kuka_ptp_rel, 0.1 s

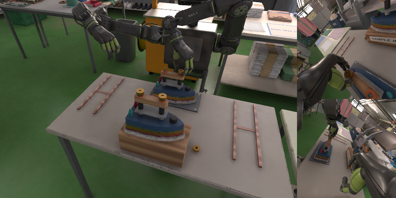R joints 120 65 -91 81 138 -89 -42, 438 -302 253, -3 20 -98, 33 93 18, 20, tips 16 22 106, 17 71 107, 6 44 74, -10 41 66, -22 39 59. L joints 146 0 -113 101 123 -98 144, 360 19 182, 1 1 -100, -44 -90 -1, 32, tips 15 -23 124, 24 -71 125, 6 -70 125, -10 -40 66, -21 -39 60. Torso joints 235. Base. Camera 1165 142 667, -72 -26 -64, -34 94 0

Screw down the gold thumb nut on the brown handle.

R: PTP_REL {A1 0.06, A2 0.02, A3 0.02, A4 0.08, A5 -0.01, A6 0.00, A7 0.08}
R: GRIP(20.5)
L: PTP_REL {A1 -1.25, A2 -0.14, A3 0.55, A4 -1.29, A5 0.73, A6 -1.87, A7 2.66}
